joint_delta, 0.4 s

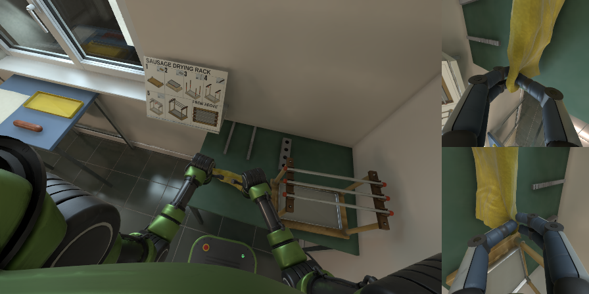R joints -29 -5 91 1 -88 34, 459 -61 917, 60 -5 -80, 79 -7 60, 0, tips 0 -6 142, 12 9 145, -12 10 145. L joints -13 -8 93 0 -89 8, 480 144 917, 60 -5 -80, -79 7 -61, 0, tips 0 6 142, 12 -7 145, -12 -7 145. Torso joints 835. Base. Camera 98 14 1824, 49 10 -86, 20 -98 0

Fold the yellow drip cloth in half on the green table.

R422448434482641580500t500509496i500491496m500492497 L479435442493654523500t500492496i500508497m500509496 B500500500
